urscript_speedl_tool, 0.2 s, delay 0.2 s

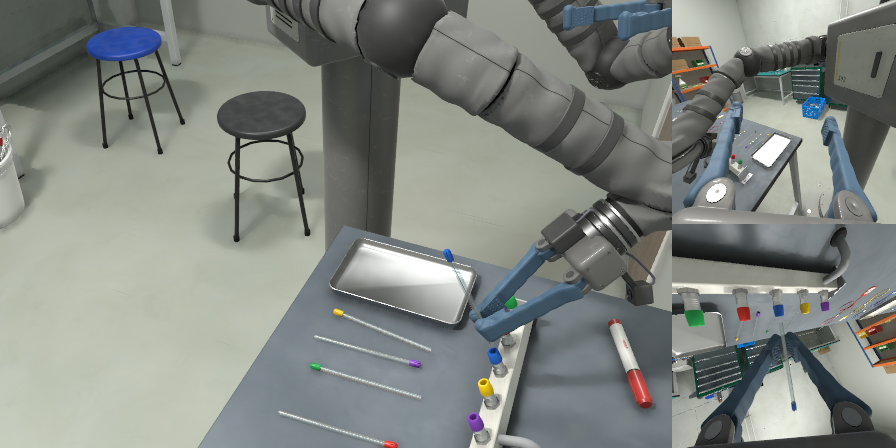R 176 565 507, -74 63 -24, 12 -23 -97, 5. L 351 328 834, -98 7 -20, -17 28 94, 124. Camera 676, 0 63 78, 100 1 0

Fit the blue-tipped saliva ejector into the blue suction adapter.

speedl(in_tool([0.024, -0.001, 0.010, 0.00, 0.00, 0.00]), a=5) # right
rq_move(255) # right
speedl(in_tool([0.000, 0.000, 0.000, 0.00, 0.00, 0.00]), a=5) # left
rq_move(0) # left
